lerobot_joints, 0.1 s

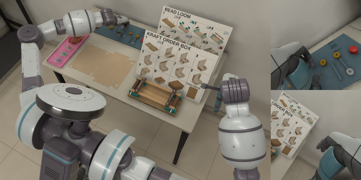R joints 120 90 -41 120 -87 94 -150, 545 -478 1127, 0 1 -100, 100 0 0, 119, tips 21 -14 152, 30 130 154, 6 130 155. L joints 136 47 -103 88 68 -57 50, 928 254 837, 0 0 -100, -100 1 0, 13, tips 24 -35 133, 26 -82 135, 8 -54 93. Torso joints 252. Base. Camera -93 -442 2068, 45 28 -85, 47 -88 -5
{"right_j1.pos": 120.0, "right_j2.pos": 90.3, "right_j3.pos": -41.0, "right_j4.pos": 120.1, "right_j5.pos": -87.3, "right_j6.pos": 93.8, "right_j7.pos": -149.8, "right_grip.pos": 100, "right_thumb_x.pos": 21.3, "right_thumb_y.pos": -13.6, "right_thumb_z.pos": 151.9, "right_index_x.pos": 29.9, "right_index_y.pos": 129.6, "right_index_z.pos": 153.6, "right_middle_x.pos": 5.7, "right_middle_y.pos": 130.3, "right_middle_z.pos": 154.5, "left_j1.pos": 136.0, "left_j2.pos": 46.6, "left_j3.pos": -102.7, "left_j4.pos": 88.3, "left_j5.pos": 68.5, "left_j6.pos": -56.9, "left_j7.pos": 50.1, "left_grip.pos": 11, "left_thumb_x.pos": 24.1, "left_thumb_y.pos": -34.7, "left_thumb_z.pos": 133.4, "left_index_x.pos": 25.7, "left_index_y.pos": -81.5, "left_index_z.pos": 135.4, "left_middle_x.pos": 8.4, "left_middle_y.pos": -54.4, "left_middle_z.pos": 92.7, "t1.pos": 252.3, "forward.pos": 0.0, "left.pos": 0.0, "turn_left.pos": 0.0}

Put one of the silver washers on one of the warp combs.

{"right_j1.pos": 120.1, "right_j2.pos": 90.3, "right_j3.pos": -41.0, "right_j4.pos": 120.1, "right_j5.pos": -87.3, "right_j6.pos": 93.8, "right_j7.pos": -149.8, "right_grip.pos": 100, "right_thumb_x.pos": 21.2, "right_thumb_y.pos": -13.5, "right_thumb_z.pos": 151.9, "right_index_x.pos": 30.0, "right_index_y.pos": 129.5, "right_index_z.pos": 153.6, "right_middle_x.pos": 5.7, "right_middle_y.pos": 130.2, "right_middle_z.pos": 154.5, "left_j1.pos": 135.8, "left_j2.pos": 46.6, "left_j3.pos": -102.7, "left_j4.pos": 88.3, "left_j5.pos": 68.3, "left_j6.pos": -56.8, "left_j7.pos": 50.3, "left_grip.pos": 11, "left_thumb_x.pos": 24.0, "left_thumb_y.pos": -34.9, "left_thumb_z.pos": 133.4, "left_index_x.pos": 25.6, "left_index_y.pos": -81.7, "left_index_z.pos": 135.5, "left_middle_x.pos": 8.4, "left_middle_y.pos": -54.6, "left_middle_z.pos": 92.1, "t1.pos": 252.3, "forward.pos": -0.1, "left.pos": -0.1, "turn_left.pos": 0.0}
